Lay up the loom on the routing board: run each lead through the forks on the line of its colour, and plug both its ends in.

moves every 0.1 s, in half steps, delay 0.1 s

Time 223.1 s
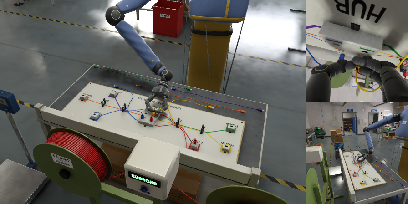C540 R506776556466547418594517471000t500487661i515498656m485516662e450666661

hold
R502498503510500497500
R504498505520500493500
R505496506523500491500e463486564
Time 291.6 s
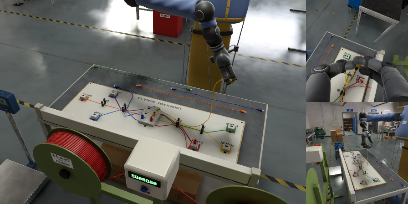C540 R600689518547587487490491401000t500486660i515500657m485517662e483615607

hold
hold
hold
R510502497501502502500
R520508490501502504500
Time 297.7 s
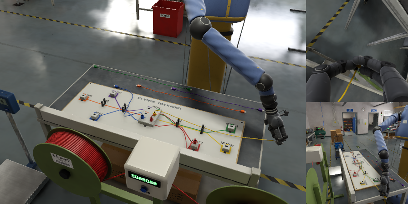C540 R674776494534588466505462408000t500487661i515498657m485517662e569655589

R482508503t500507496i500501500m500483490e493504500
R485500506e493500497
hold
R500498503t500508496
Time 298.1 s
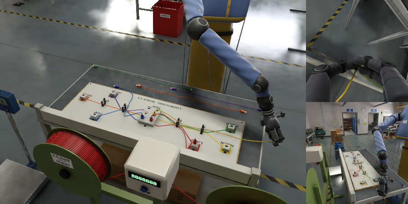C540 R671778494534587465504461408000t500486661i515500657m485517662e566656589

hold
hold
R490490507
R472480513
R450466516501500502500t500509495i500499499
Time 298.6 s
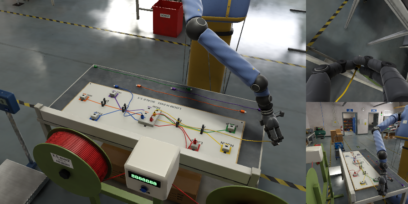C540 R669777495534587465504461408000t500486661i515500657m485517662e564656589

R432452519504502502500e430462492
R419434514511504505500
R413420509519506509500t500511494i500498499m500482489
R414408498527510513500t500512493i500497498m500481488e484428485
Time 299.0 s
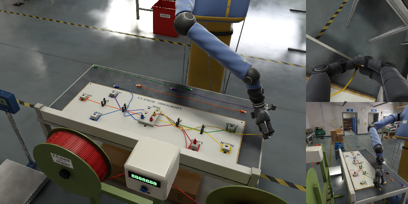C540 R654766498531590468503466406000t500486661i515500657m485517662e548648587

R420400489533514515500t500514492i500495497m500479487e522420479
R423398482538516519500t500515491i500494497m500478486e556422482
R424398481538516519500t500517489i500494496m500477485e579428480
R432406485535514517500i500494496e585438485
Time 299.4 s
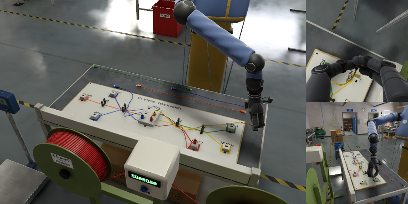C540 R635746496519597488495488401000t500486661i515498657m485517662e547631584

R438416493528512514500e575450490
R451434501520508510500e557462493
R464450504513506508500e542466497
R479468508e526476496
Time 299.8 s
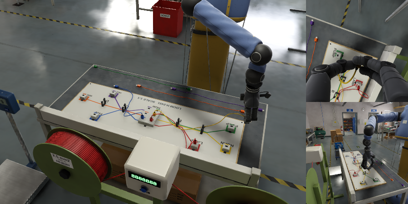C540 R622730495511599503488505401000t500487661i515498657m485517662e555619582

R490480507e518484497
R496492505t500514492i500497497m500479487e518496497
Rt500510495i500499499m500482489e518502501
Rt500508496i500501500m500484490
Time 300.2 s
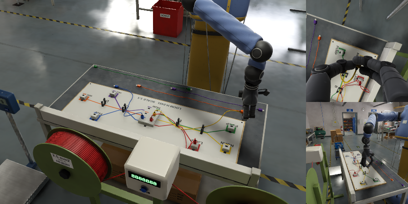C540 R620727495510599505487506401000t500486661i515498657m485517662e556614582

hold
hold
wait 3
R501498504
hold
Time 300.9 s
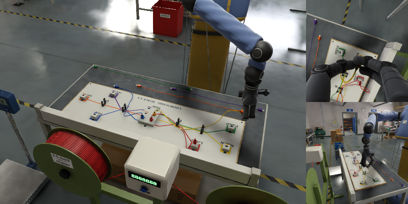C540 R619727495510599505487506401000t500486661i515500657m485517662e556613582

hold
hold
R506486505497498502500
R510472507492494506500
R514450509485490511500
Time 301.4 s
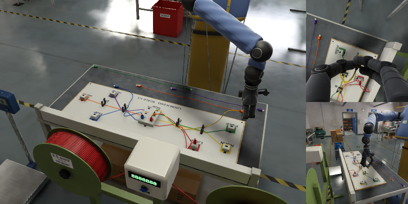C540 R620726496509599504487506401000t500486661i515500657m485517662e555613582

R517432513479486515500
R522416516474484519500
R527410517472482523500e509422506
R532420514469480525500t500510495i500498499m500483490e526424506
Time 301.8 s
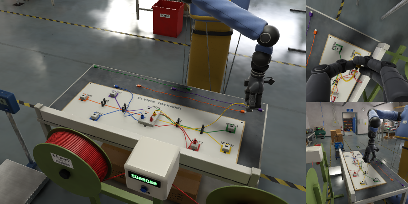C540 R623713497499599490497490401000t500486661i515500657m485517662e550601583

R540440511470480527500t500509495i500499499
R547474508471482528500t500510494i500498499m500482489
R556502502470482530500t500512493i500497498m500481488
R564534496468482531500t500511494i500498499m500482489
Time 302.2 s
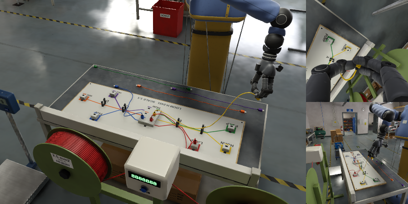C540 R630700499484593466516469406000t500486661i515499657m485517662e558587584

R570550494469484532500t500512493i500497498m500481488e630532502
R565556495472486530500t500514492i500496497m500479487e632544505
R558552495476488525500t500515490i500495496m500478486
R544540495482492516500t500517489i500494495m500477485e572562504
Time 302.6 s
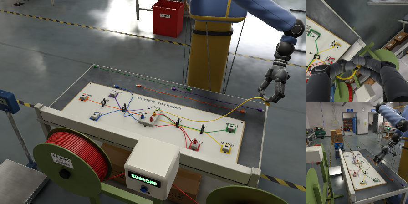C540 R643710497470578445535455418000t500486661i515499657m485517662e583591584

R532530496490496510500e540564503
R515522497i500494496e518548501
R506512498t500515491i500495497m500478486e510530500
R503502500t500514492i500496498m500479487e506512501
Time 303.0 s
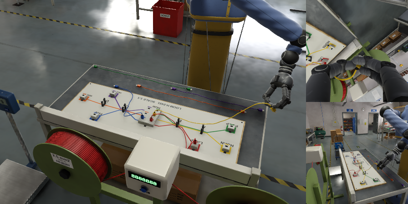C540 R650717495466570438542452423000t500487661i515498656m485517662e594602585

Rt500510494i500499499m500482489e503508500
R501496504497500500500t500508496i500501500m500484490
hold
hold
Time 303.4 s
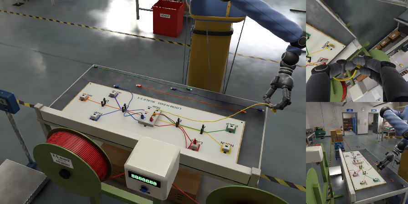C540 R651718495466570437542451423000t500486661i515499657m485517662e594603585

hold
hold
hold
R500496503
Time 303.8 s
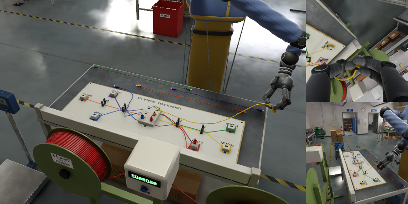C540 R651718495466570437542451424000t500486661i515500657m485517662e594603585

hold
hold
hold
hold
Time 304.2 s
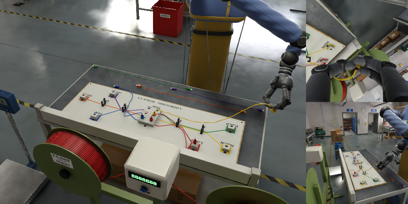C540 R651718495466570437542451424000t500486661i515500657m485517662e594603585

hold
hold
R500500503
R498504504
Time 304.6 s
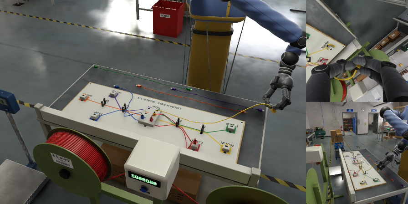C540 R651718495466570437542451424000t500486661i515500657m485517662e594603585

R496510505
R495516506
R495520506500498500500
R492522506e485534493
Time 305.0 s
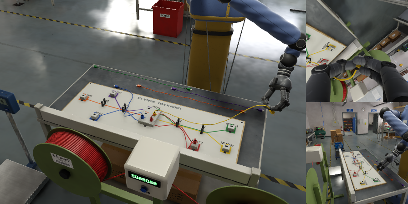C540 R650721495466570437542451424000t500486661i515500657m485517662e594604585

R489522505e481538494
R486522505
R487520507e486528498
R490518510
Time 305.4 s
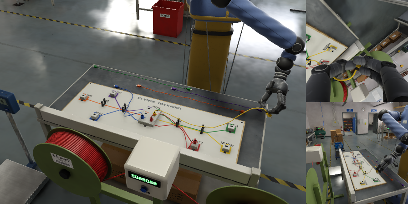C540 R647726496466570437543451424000t500486661i515500657m485517662e590610584

R489516513
R487514512
R483514510
R480512507
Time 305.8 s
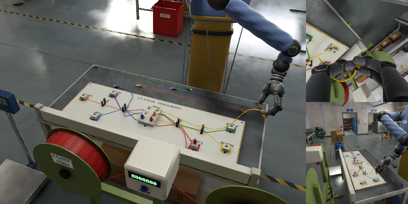C540 R645730498467570436543451424000t500486661i515500657m485517662e587613584

R480508507
R483506510
R485504513
R488502514
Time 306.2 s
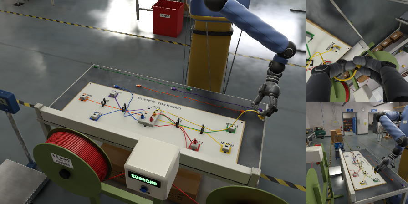C540 R641733499467570436543451424000t500486661i515500657m485517662e583614583

R491498511
R495498511
R500498507501500502500
hold
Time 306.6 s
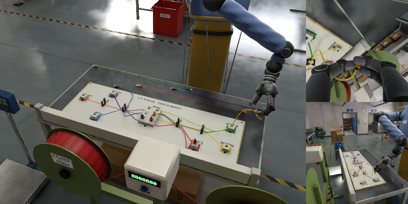C540 R639733501467570436543451424000t500486661i515500657m485517662e581614583

hold
hold
hold
R502496499
R503496493
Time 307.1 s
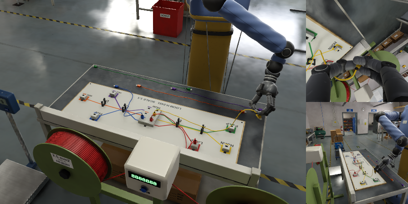C540 R639733501466570437543452424000t500486661i515500657m485517662e581614583

R505494486
R508492480
R510492476499502498500e516502501
R510492473e517506503
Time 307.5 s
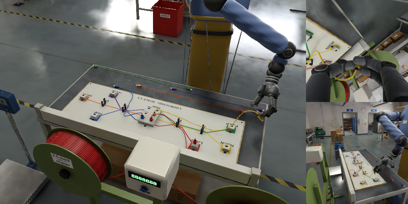C540 R640733497466570437543452424000t500486661i515500657m485517662e583614583

R513490471e508522501
R516492474m500484491e507534503
R512494479t500509495i500499499m500483490e507528503
R511496485m500484491
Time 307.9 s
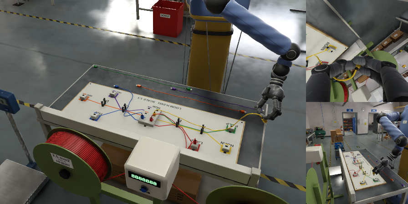C540 R643731491466570437542452423000t500486661i515500657m485517662e585617583

R508500494t500508496
R504502502
R498502504
R496502505
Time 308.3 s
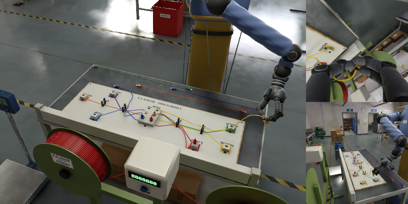C540 R644732489466570437542451423000t500486661i515499657m485517662e587619584

R497502507
hold
hold
R501496502
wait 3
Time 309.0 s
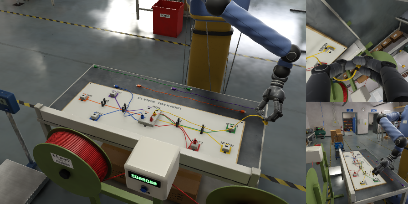C540 R643733489466570437542451424000t500486661i515499657m485517662e586620584

R496486505
R493472510500500497500
R488452514498500494500
R480436517497500492500e450456492
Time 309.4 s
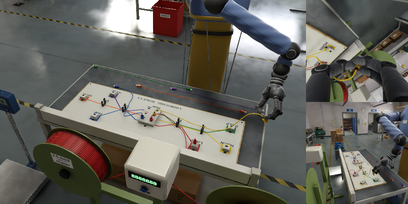C540 R643729491467570437541450424000t500486661i515499657m485517662e584618583

R474418522499500491500t500510494m500483490e441442491
R470408524500500490500t500512493i500497498m500482489e430436496
R467406526500502490500t500513492i500496498m500480488
R464408526499502488500t500515491i500495497m500479487e428438503
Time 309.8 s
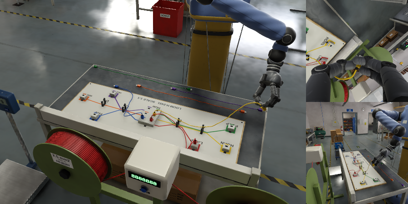C540 R637711495473571435538446425000t500486661i515499657m485517662e570605582

R458414528499500488500t500516490i500494496m500478486e433416509
R451416528499500491500t500517489m500477486e432412515
R446420532499502491500i500494496e421434518
R442424532500502490500e406450521
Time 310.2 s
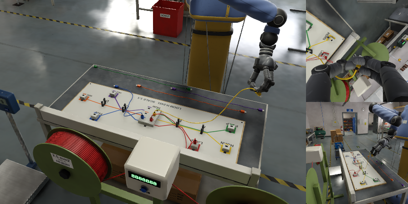C540 R627693501478572434534442426000t500487661i515498657m485517662e554587584

R438426530500500490500e406456524
R438430530499500491500e411454527
R442442529498502494500e432438532
R451454528499502496500e446440532
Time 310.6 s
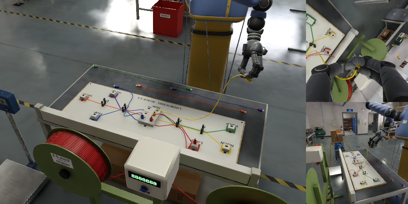C540 R613679508483572433529439427000t500487661i515498657m485517662e534575590

R463470524500500497500t500516490i500495496m500478486e453466524
R471484518502500499500t500514491i500497497m500479487e459490515
R481494511t500512492i500498498m500481488e473502507
R489498505t500509495i500501500m500483490e484504505
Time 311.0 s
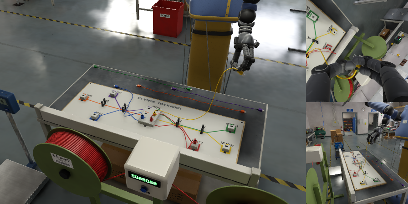C540 R605673512485573433528438427000t500486661i515498657m485517662e524566595

R496500505t500508496m500484491
hold
hold
hold
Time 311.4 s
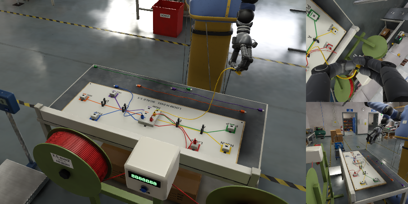C540 R604674513485573433527438426000t500486661i515499657m485517662e523566596

hold
hold
hold
hold
R507496503
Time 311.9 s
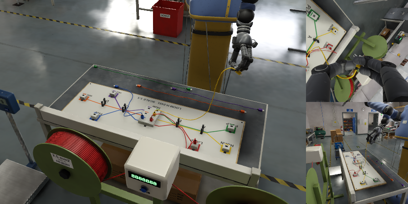C540 R604674513485573433527438426000t500486661i515499657m485517662e523565596

hold
hold
hold
R497508500
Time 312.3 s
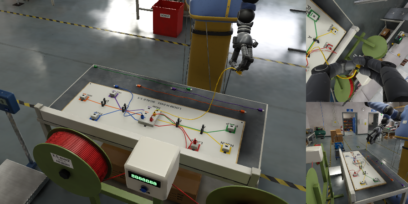C540 R604674513485573433527438426000t500486661i515499657m485517662e523565596

R492520499
R489530498499500498500
R488534501
R494526509
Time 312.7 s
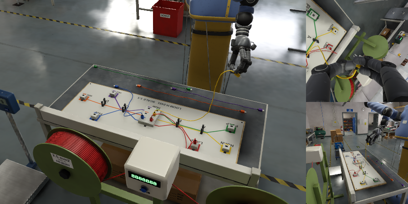C540 R602678512485573433527438426000t500486661i515499657m485517662e521569595

R504514519e502508496
R508508524
R509504519
R500506503
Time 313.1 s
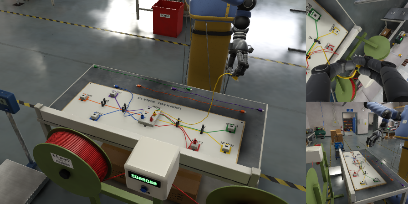C540 R602682515485572433527437427000t500486661i515499657m485517662e521570595

R492506486
R488506477
R490506480
R498504501
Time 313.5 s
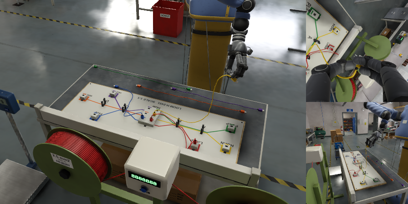C540 R600684512485573433527438427000t500486661i515499657m485517662e520573594

R507502520
R511502529e510500497
R512504526
R503506508
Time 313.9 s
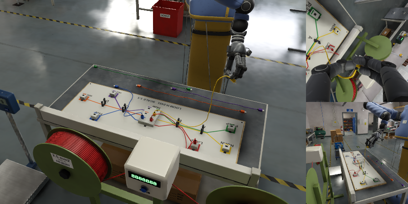C540 R600686514485572433527438427000t500486661i515499657m485517662e520573594

R493508487
R488508479
R489506481
R499504498
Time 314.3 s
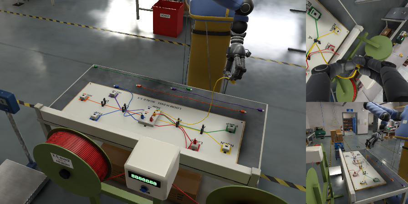C540 R599688513485573433527438427000t500486661i515499657m485517662e519574594

R509504519
R513504528
R512506526
R501508509
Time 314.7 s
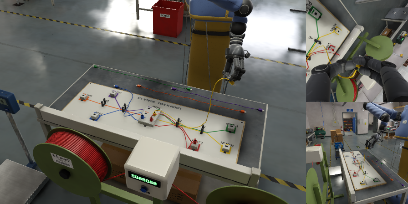C540 R599689515485573433527437427000t500486661i515499657m485517662e519575594

R491510491e494510499
R488508484
R492504486
R497500492
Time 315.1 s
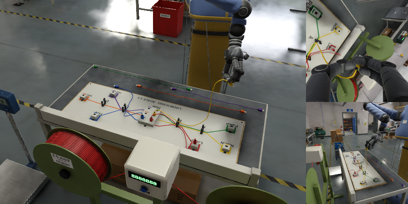C540 R598692514485573433527438427000t500486661i515499657m485517662e518577594

hold
hold
hold
hold
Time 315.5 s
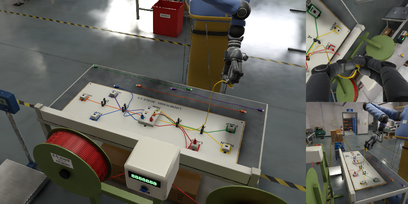C540 R597692513485573433527438427000t500486661i515499657m485517662e518577594

hold
hold
hold
hold
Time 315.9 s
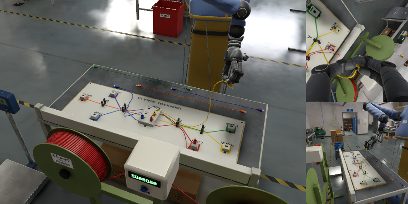C540 R597692513485573433527438427000t500486661i515499657m485517662e517577594

R507502493
R510510483
R511516475
R512520469
